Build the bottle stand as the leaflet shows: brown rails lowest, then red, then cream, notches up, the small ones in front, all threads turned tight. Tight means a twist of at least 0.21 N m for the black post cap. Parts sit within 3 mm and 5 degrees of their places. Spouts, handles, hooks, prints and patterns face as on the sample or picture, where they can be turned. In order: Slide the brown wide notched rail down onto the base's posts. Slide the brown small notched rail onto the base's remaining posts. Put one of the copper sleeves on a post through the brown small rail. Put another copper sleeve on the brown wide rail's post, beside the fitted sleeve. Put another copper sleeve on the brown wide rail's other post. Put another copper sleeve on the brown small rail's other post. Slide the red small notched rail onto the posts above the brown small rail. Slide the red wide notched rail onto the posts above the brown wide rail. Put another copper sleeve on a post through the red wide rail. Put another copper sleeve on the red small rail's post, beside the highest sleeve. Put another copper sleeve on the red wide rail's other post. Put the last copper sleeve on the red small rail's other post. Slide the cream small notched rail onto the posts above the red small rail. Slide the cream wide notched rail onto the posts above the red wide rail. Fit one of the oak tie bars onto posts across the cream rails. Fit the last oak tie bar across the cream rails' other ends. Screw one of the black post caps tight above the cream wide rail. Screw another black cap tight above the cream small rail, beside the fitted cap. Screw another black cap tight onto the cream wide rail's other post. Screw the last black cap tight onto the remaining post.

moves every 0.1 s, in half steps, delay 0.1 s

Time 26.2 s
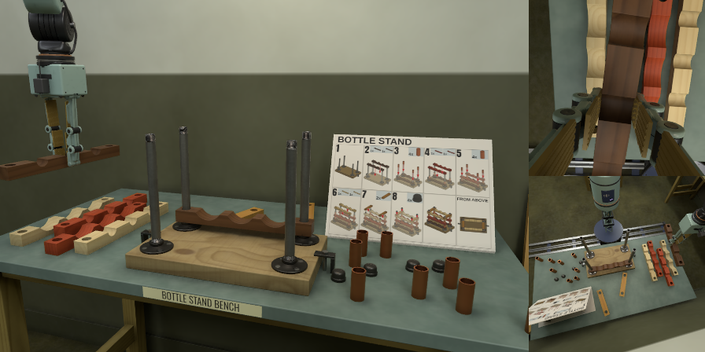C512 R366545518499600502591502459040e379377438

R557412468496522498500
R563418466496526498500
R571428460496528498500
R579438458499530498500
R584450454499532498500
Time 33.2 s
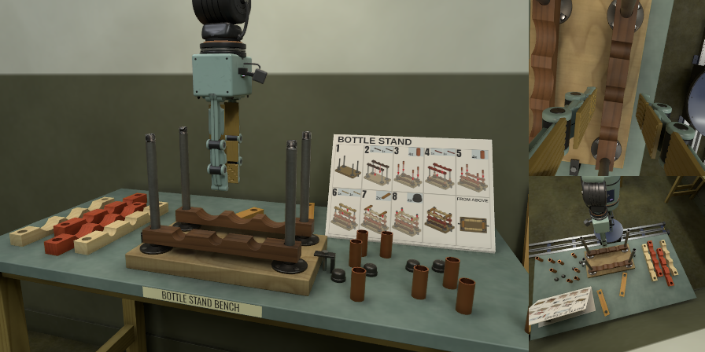C512 R481543454500600501472501404055e455355407

R554408481
R560414476
R571424473
R579434471
R590450467
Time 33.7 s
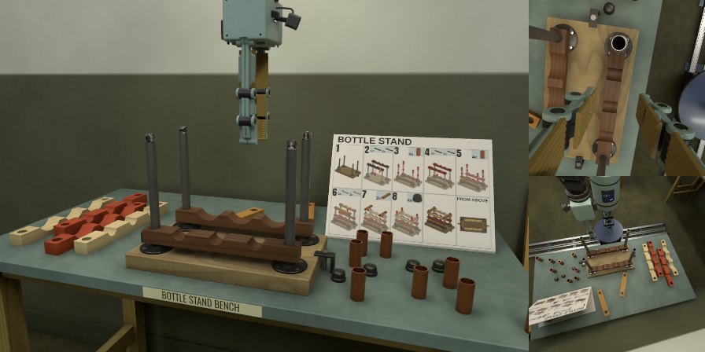C512 R499518447500600501472501404055e457341385

R596470465499500498488
R599496462
R597520461
R596544465
R587560467
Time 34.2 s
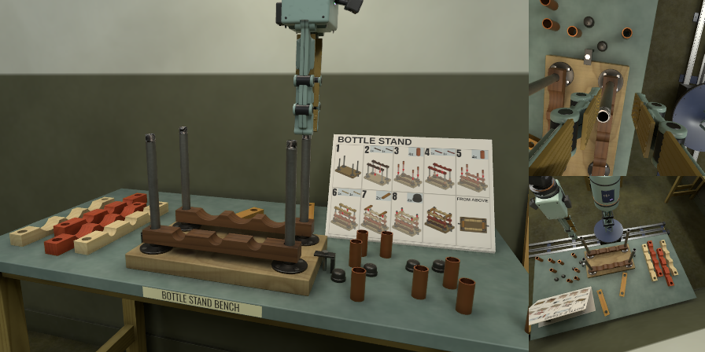C512 R525518437498600501472500404043e471345380

R575574472
R562586475
R549596480499500496500
R538604484
R531608487
